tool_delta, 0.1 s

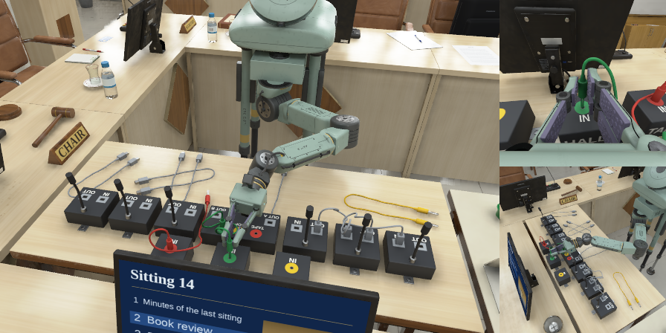R -32 707 670, -32 16 -93, -95 -1 33, 13. Base. Camera 827, 1 60 80, 100 -1 0

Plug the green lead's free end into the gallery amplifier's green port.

R494500501500500500487 B500500500
